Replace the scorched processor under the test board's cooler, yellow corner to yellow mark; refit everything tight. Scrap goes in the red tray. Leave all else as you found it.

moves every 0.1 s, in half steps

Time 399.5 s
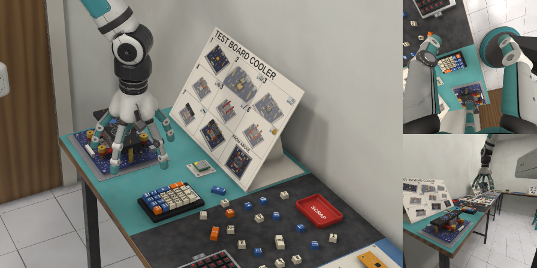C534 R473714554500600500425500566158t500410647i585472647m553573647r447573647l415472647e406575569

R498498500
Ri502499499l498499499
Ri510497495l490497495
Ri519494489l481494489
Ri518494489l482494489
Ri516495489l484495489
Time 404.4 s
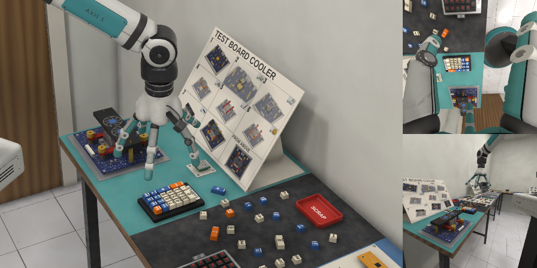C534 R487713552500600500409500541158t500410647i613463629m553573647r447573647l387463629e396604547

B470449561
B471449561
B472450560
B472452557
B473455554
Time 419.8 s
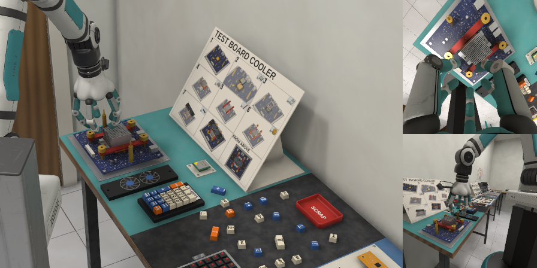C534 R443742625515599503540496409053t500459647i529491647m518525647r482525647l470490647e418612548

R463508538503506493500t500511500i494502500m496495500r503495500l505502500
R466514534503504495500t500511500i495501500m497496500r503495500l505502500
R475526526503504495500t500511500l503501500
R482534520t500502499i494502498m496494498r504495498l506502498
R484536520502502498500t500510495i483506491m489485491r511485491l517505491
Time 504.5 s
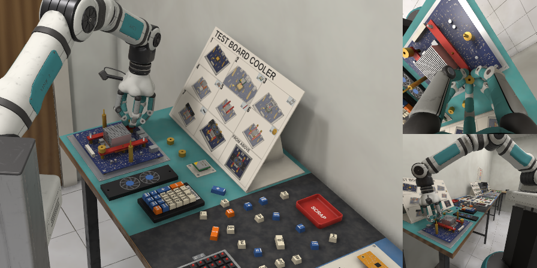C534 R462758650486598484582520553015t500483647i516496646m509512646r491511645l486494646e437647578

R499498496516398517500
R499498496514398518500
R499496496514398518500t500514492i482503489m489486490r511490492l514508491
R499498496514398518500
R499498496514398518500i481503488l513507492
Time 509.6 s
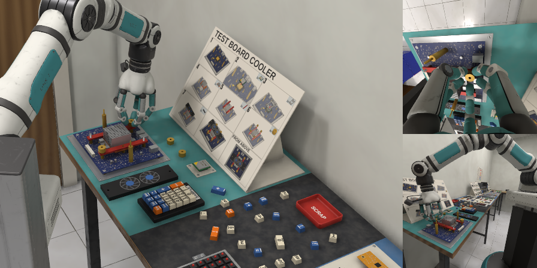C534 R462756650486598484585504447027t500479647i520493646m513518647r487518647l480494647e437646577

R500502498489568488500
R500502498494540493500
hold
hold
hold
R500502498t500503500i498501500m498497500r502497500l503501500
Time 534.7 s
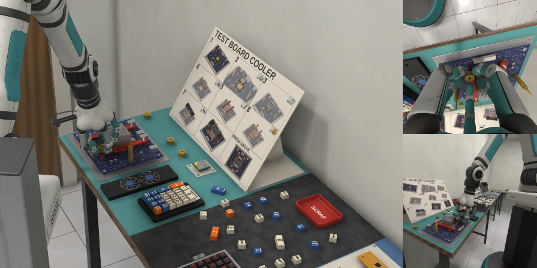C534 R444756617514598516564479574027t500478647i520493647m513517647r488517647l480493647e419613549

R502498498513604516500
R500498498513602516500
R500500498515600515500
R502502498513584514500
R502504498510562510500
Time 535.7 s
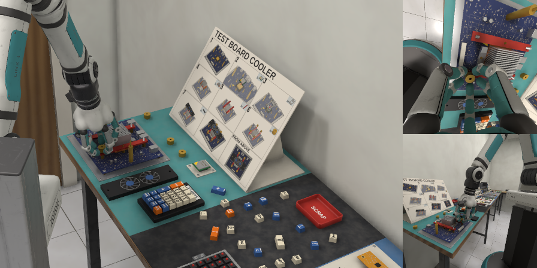C534 R445757617514598515597490478027t500478647i520493647m513517647r488517647l480493647e420613549

R502502498t500503500i497501500m499499500r501498500l502501500
R502506498t500506500i494502500m497496500r503496500l505502500
R500504498500498500500
R500500500t500506500i494502500m497496500r503496500l505502500
Rt500501500i499501499r503495500l506502500
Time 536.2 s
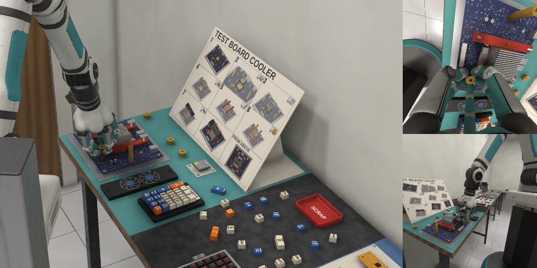C534 R444758617514598515597489479019t500483648i516495648m511515647r490514647l484495647e420614550

R502500498500496500500t500503499i496501498m498498499r502498499l503500499
R502500498497478496500t500507496i489503494m494492495r506492495l509502495
R502500500494454493500t500512493i482506490m490487490r510487490l515505490
R502500498490428490500t500513493i481506489m490486490r510487490l515506490
R502498498487408486500i482505490r511487490
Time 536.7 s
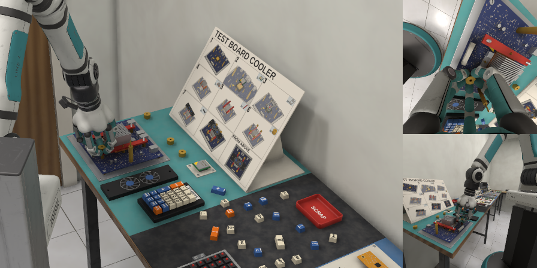C534 R444758617514598515599486502016t500485647i516496647m509514647r490512647l486495647e420614550

R502498498487400484500t500512493i480504489m490485490r512487489l516506490
R502498498486398482500t500513493i480504488m490484489r513486488l517506489
R502498498486396482500l517507489
R502498498484396483500
R502498500484396483500
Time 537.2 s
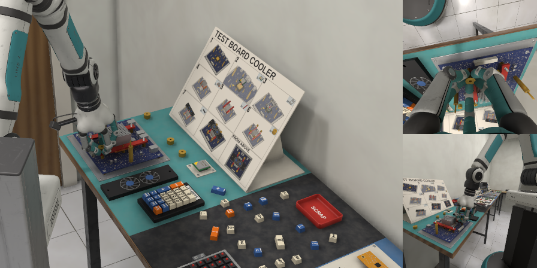C534 R444758616514598515546480587016t500486646i515497647m509514647r489513647l486496647e420614550

R502498500487396484500i481502489m491483489r515485487
R502498500487398484500
R502498500486398482500
R500498498486396482500
R500498498486396482500
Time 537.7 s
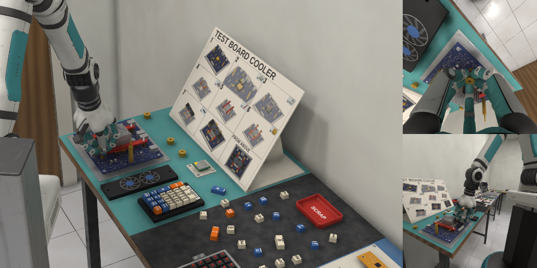C534 R444758617513598515454493588015t500485647i514496646m508513646r489513647l485495647e420614550

R502498498486398482500i483502491m492485491r516485487l519508487
R502498498486398482500
R502498498486396482500m492487492
R502498498487396484500i485506492m490489492r513484487l520505487
R502498498487396484500t500514492l521503487
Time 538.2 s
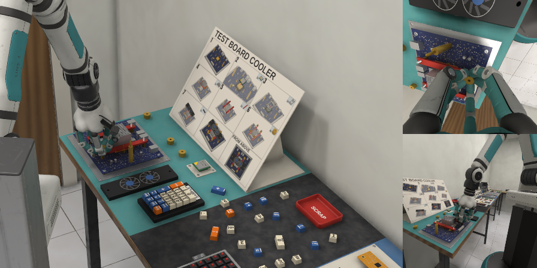C534 R445758617513598515402511513014t500484647i513492646m511510645r492513646l484498647e420614550

R502498498486398482500i485508491m488491493r511484488l521502487
R500498498486398482500
R502498498487396484500
R502498498487396484500
R502498498489400484500i484508490m488492493r511486489
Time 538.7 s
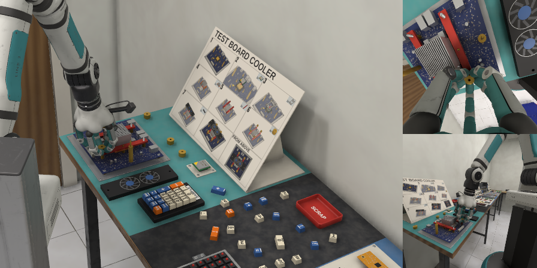C534 R445758617513598515428520433014t500484647i514493647m510511645r491512646l485496647e420614550

R502498498489416486500
R502498498492438489500
R500498498497466495500r511486490l520503487
R500498498500488498500
hold
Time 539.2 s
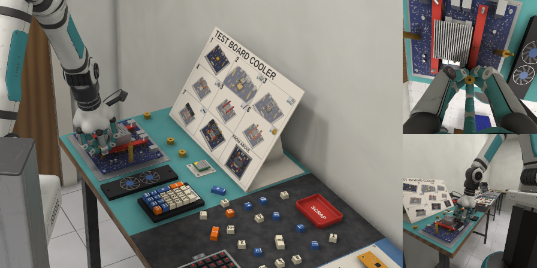C534 R445758617513598515477518404015t500484647i515494647m510511646r491512645l485495646e420614550

hold
R502496498t500508496i491504495m494496497r505493496l510502495
Rt500499500i499500500m500499500r500499500l500500501
R500494498i501500500m500501500r500501500l499500500
R500492498502504500500m500501500
R502490500505522503500t500500499i501500499m500501499r500501499l500500499
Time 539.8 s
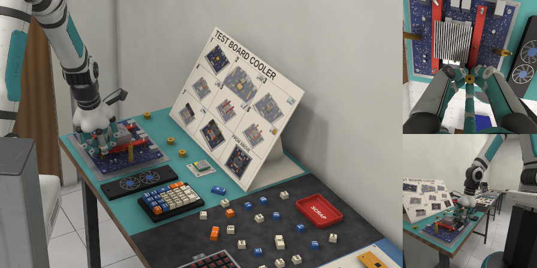C534 R444757617514598515475518405019t500482648i517493648m511513647r490513646l483495647e420613549

R502490500507546507500t500499499m500501499l500499499
R502494498510574510500t500495499i505499499m503504499r497503499l496498499
R500498498513592514500t500496499m503505500r496505500l495498499
R500498498515600515500t500498500i503500500m502504501l496499500
R502498498516602517500m500501501r499502501l499500501
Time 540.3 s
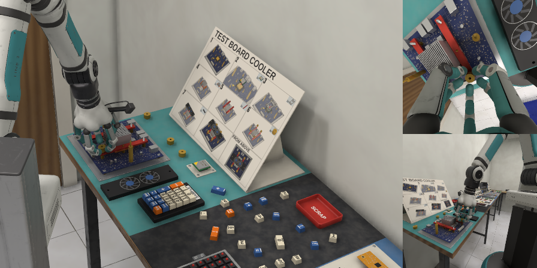C534 R444756617514598516421521443028t500478647i521493647m514517646r487518646l479493646e419613549

R502498498516604517500m499500501r501500501
R502498498513604516500r501499501
R500498498513602516500
R500500500515602515500
R500500498516604517500
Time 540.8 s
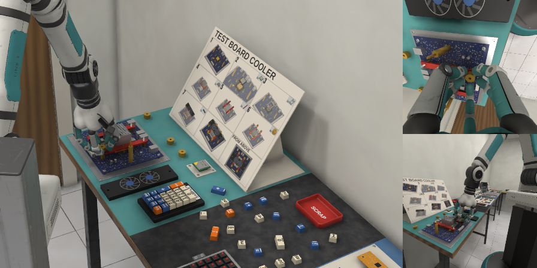C534 R445756617514598516410506543027t500478647i521493647m513517647r487518647l480493647e419613549

R502498498514604518500
R502498498513602516500
R500498498515602515500
R500498498515604515500
R502498498516604517500
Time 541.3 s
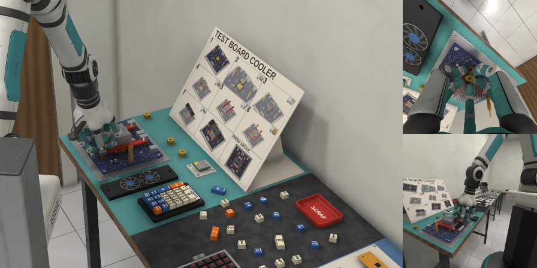C534 R444756617514598515474489596027t500478647i521493647m513517647r487517647l480493647e419613549

R502500500516602517500
R502498498513602516500
R500498498513602516500
R500498498515604515500
R502500498516604517500
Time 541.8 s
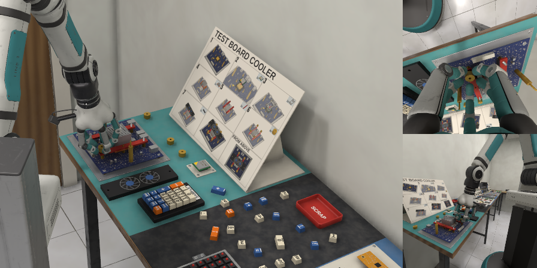C534 R444756617514598515571479567027t500478647i521493647m513517647r487517647l480493647e419613549

R502498498516602517500
R502498498515602515500
R500498498513600516500
R500502498513584514500
R502504498510564510500
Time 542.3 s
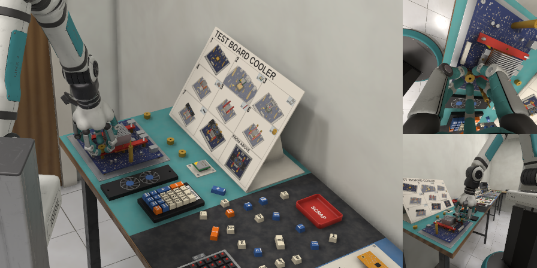C534 R445756617514598515599487494027t500478647i521493647m513517647r487517647l480493647e419613549

R502502498505534505500
R500500500502512502500
hold
hold
R502502498t500503500i497501500m498498500r501498500l502501500
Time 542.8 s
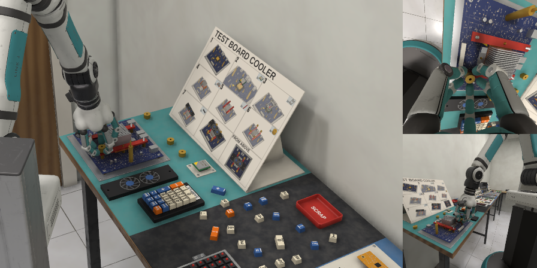C534 R444757617514598516597490478027t500478647i521493647m513517647r487517647l480493647e420613549

R502506498500498500500t500506500i494502500m497496500r503496500l505502500
Rm496496500r503496500
Rt500506500i494502500m496495500r503496500l505502500
Rt500501499i498501499m499499499r504495499l506502499
R502498498498494498500t500504498i495502497m497496497r503497498l504501498
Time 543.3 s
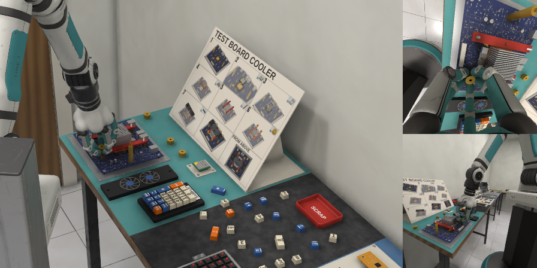C534 R444758617514598516597490479018t500483648i516495648m510514648r490513648l484495648e420614550

R502500498495476497500t500509495i488504493m493490493r506492494l510503494
R500498498494454493500t500513493i482506489m489485490r509487490l515505490
R502498498492430489500t500510494i485504491m491488492r508490492l513504492
R502498498487408486500t500510495i485504492r508490493l512504493
R502496498485400485500t500510495i485503492m492487492r509490493l512505493
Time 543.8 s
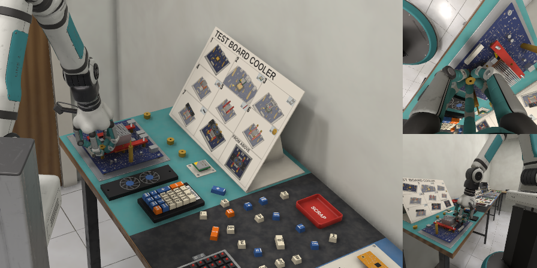C534 R444758617513598515591482538016t500485646i515496647m509514647r490512646l485495646e420614550

R502496498486398482500t500511494i483503490m491485490r511488491l514506491
R502496498486396482500t500512493i481503489m490483489r513487489l516506490
R502496498487396484500t500513493r513486488l517507489
R502496498485398485500r514486488
R502496498486398482500
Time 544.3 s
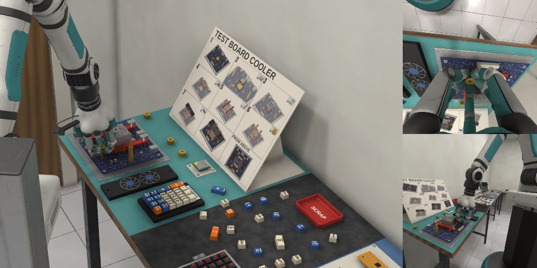C534 R444758617513598515519482597016t500485646i514496646m509514646r489513647l485496646e420614550

R502498498486396482500
R502496498486396482500
R502496500486396482500
R502498500486396482500i483503491l518506488
R502496498486398482500
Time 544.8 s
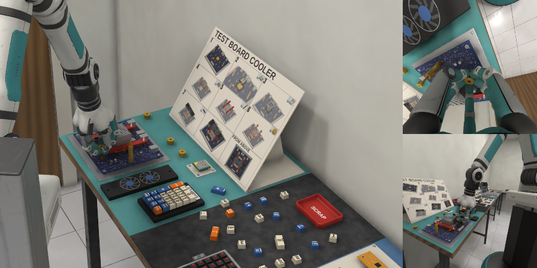C534 R444758617513598515430498572015t500485647i513495646m509512646r490513647l484496647e420614550

R502496498486398482500
R502498500486396482500i484504491m490487491r515486488l520506487
R502498500486396482500
R502498500486398482500
R500498500486398482500
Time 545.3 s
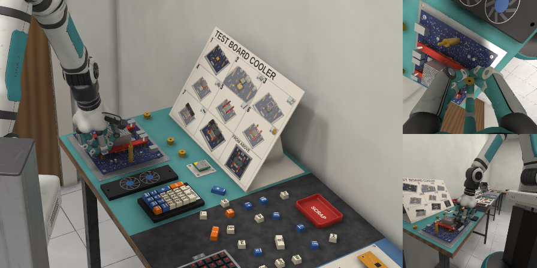C534 R444758617514598515402516485015t500485647i513494646m511511646r491513646l484497646e420614550

R502498500487396484500i484506491m487488491r512485489l520504488
R502498498487396484500
R502498498487398484500i484508490m486489490r510485489l519502488
R502500498487400484500
R502500498489416486500
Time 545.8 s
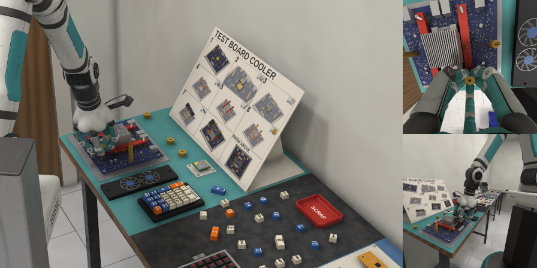C534 R445758617514598515457519412015t500484647i514494647m510512646r491512646l485496646e420614550

R502498498492436489500
R502498498497464495500
hold
Rt500512493i485506491m488490492r510488491l516502491
Rt500510495i488506493m490493494r508491494l514501493
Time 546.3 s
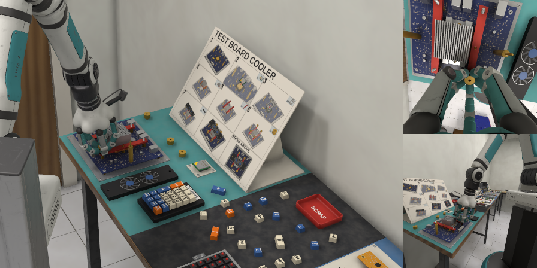C534 R445758617514598516478518404015t500484647i514494647m509512646r491512646l485496646e420614550

hold
hold
R500490500i488505493m491492494
R500478498
R501464496500502500500t500511494i487505493m491491494r510490493l515502492
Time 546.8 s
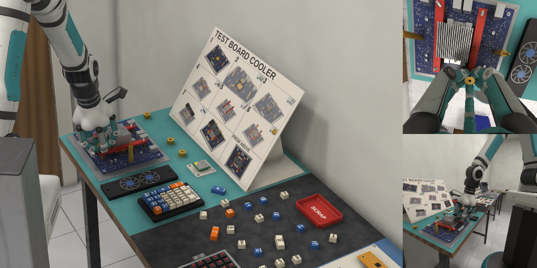C534 R445756617514598516478518404016t500484647i514495647m509513646r490513646l485495646e419613548

R504456491500510502500t500512493i485505491m490489492r511488490l517503490
R509460476502536508500t500510494i488504493m491491493r510490492l515502492
R517468456504562511500
R522480440505580515500i487504493m491490493r510489492
R525490434504592518500t500512494i486505492m490489492r511488491l517503491
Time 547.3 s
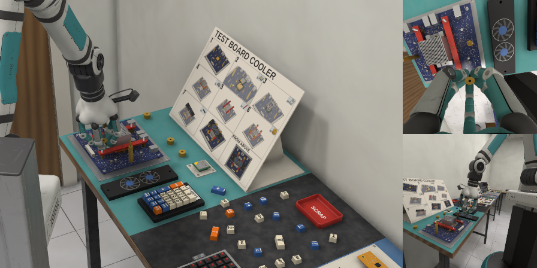C534 R448747606511599512434517427015t500485647i514495647m509513647r490513646l485495646e419608538

R527500431504596518500t500513493i484505490m489487491r512486489l519503489
R527506431501598516500i483505490m488487490r513486489
R527510431501598514500t500513492l519504488
R525512432500598512500
R524516430498598511500
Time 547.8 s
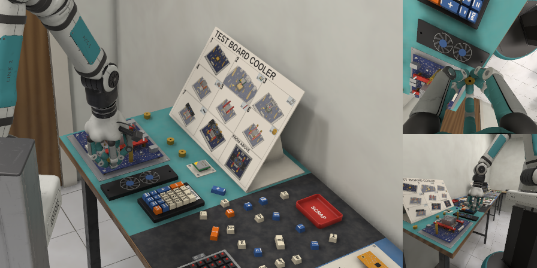C534 R455750588506600507400505508015t500485646i514495647m509513646r490513646l485496646e421606531

R527520431496598511500
R527526433496598509500
R525532434495596507500
R522542440495584505500
R518550451497570505500
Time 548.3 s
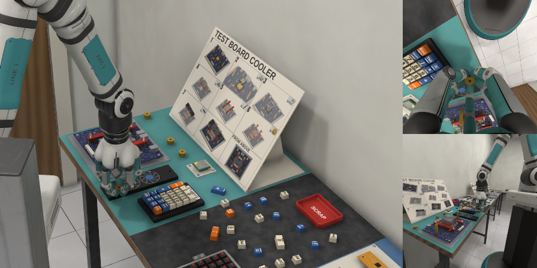C534 R461757573501600501435500576015t500485646i514495647m509513646r490513646l485496646e428607531

R510546471498542502500
R504536489
R500522498t499511494i486505492m489489492r512488490l516502491
R498514500t499509496i489504494m491491494r510490493l514501493
Rt499509495r510490492
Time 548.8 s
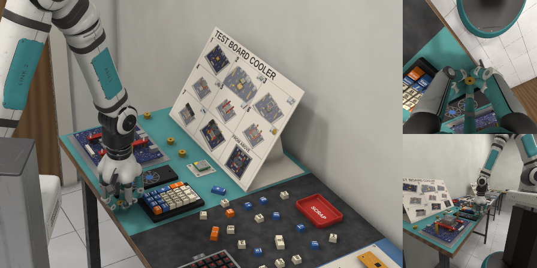C534 R462767569500600500450500587016t500485647i514495647m509513647r490513646l485495646e434611537

R500500498500500500500m491491493
Ri488504493l514502492
hold
Rt500507496i491503495m493493495r508492494l511502494
Rt500502499i497501499m498498499r503497499l504501499
Rt500499500i501500500m500501500r500501500l499500500
hold
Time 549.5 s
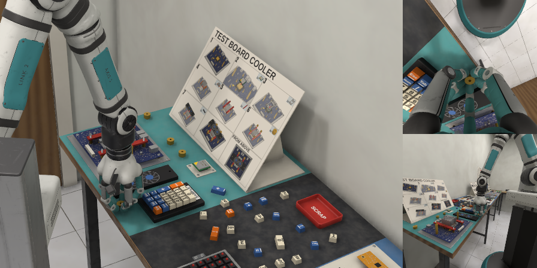C534 R462766569500600500450500587018t500484647i515495647m510514647r490514647l484495647e434611537

Rm500501499r500500499l500499499
Rt500499499i501500499r500500499l500499499
Rt500497500i503499500m502502500r498502500l498499500
Rt500494500i506498500m503504500r497505500l495498500
R500496500t500496500r498504500
